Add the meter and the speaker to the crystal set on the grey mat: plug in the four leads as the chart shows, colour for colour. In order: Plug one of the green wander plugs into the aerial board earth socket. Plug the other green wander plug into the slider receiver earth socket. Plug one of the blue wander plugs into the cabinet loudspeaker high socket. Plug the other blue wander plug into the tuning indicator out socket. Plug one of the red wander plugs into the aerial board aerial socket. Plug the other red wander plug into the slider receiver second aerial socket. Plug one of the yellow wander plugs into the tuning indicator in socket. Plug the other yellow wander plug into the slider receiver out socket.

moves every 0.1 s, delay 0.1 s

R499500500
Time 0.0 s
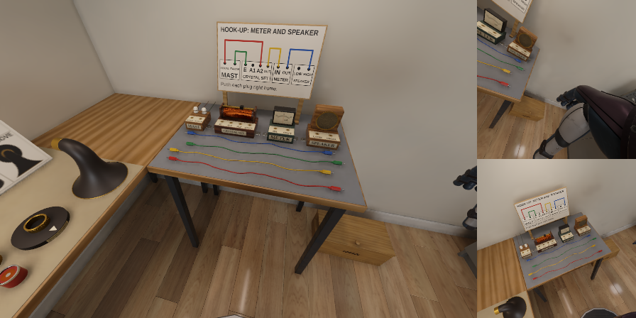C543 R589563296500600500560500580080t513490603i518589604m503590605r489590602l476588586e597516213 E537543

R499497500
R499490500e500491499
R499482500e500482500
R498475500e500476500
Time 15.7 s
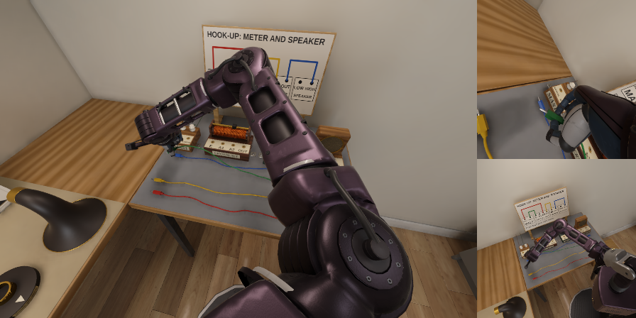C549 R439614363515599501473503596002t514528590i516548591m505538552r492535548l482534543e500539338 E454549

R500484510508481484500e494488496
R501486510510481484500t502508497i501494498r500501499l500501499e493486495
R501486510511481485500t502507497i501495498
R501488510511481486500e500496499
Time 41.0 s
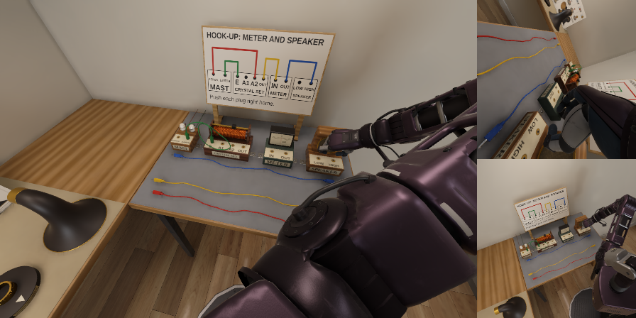C549 R570612351505594534402499519013t514521590i514558591m506536562r492534555l482533550e580519298 E454549

R513534497494501500500
R506519498497501500500
R501508499
hold
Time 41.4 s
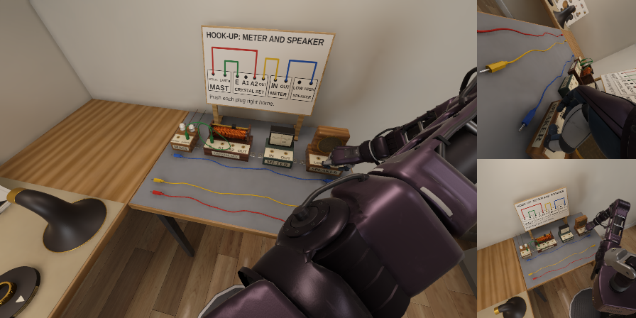C549 R576625350504596526402499521013t514521590i514558591m506536562r492534555l482533550e581527303 E454549

R499500500500500499500
hold
R499501501t501505500i500495500
R498508502
R499516503499500499500i501495500
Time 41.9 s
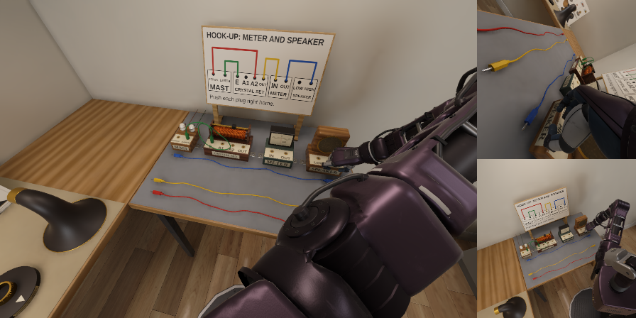C549 R576625350505596526402500521010t514523590i514555591m506536562r492534555l482533550e581528304 E454549

R499522503t500502500i500498500
R499523503
R498519501t500498500
R499515500t500501499i501496499m500500499r500500499l500500499
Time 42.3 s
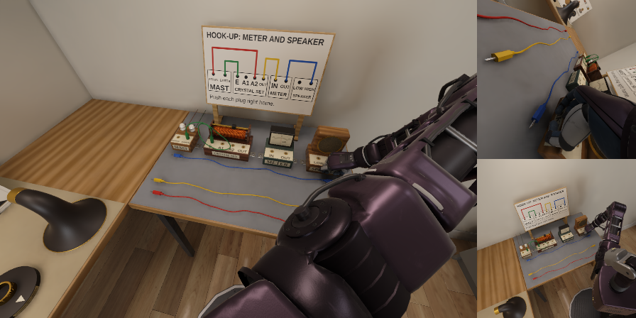C549 R576633351505597525402500520005t514526590i515552591m505536562r492534555l482533550e581535307 E454549

R499515497t501506497i502492496m500500498r500500498l500500498
R499515494t501510496i502490495m500500497r499500497
R498515489497500498500t500500501i499503501m500501501r499500501l500500501
R497515484i498507504m500500502
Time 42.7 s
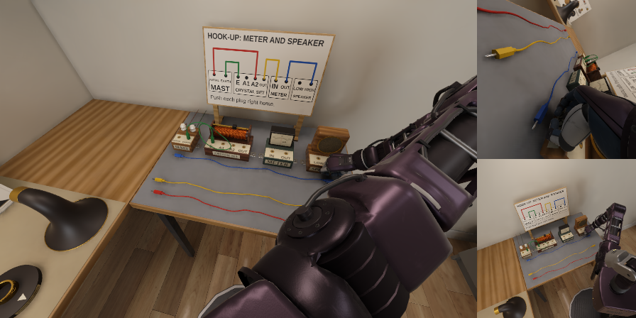C549 R576634352504596528402498521000t515531588i517545588m505536560r493534554l482533549e582536308 E454549

R495515480
R495515479m500500501r499499501
R496509483r499499500
R496506485t501498502
